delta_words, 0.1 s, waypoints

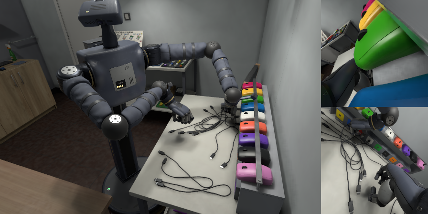R 64 590 811, 0 100 0, 93 0 -36, 12, tips 17 27 106, 18 66 108, 6 43 74, -10 40 66, -21 39 59. L 349 650 914, 8 100 -5, -12 -3 -99, 0, tips 17 -38 107, 22 -50 108, 6 -45 62, -10 -43 55, -22 -42 51. Base. Camera 672, -4 51 86, 100 8 0

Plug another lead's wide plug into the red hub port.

R near 1 tipaway 0 close 1t500500500i500500500m500500500r500500501l500500500 L right 1 near 2 tipaway 0 open 1t502491495i499508494m500500500r500500500l501500501 B500500500
